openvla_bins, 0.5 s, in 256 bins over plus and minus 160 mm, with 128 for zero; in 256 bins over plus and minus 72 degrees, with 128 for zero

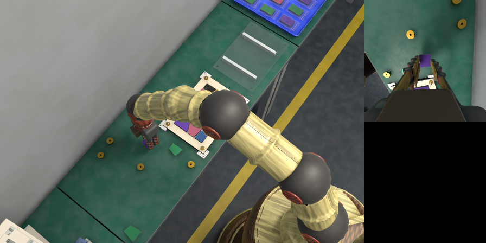R -120 65 1552, 3 39 92, -66 -69 31, 32. Base. Camera 1520, -3 -39 -92

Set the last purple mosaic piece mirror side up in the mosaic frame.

223 71 149 127 121 111 55 128 128 128
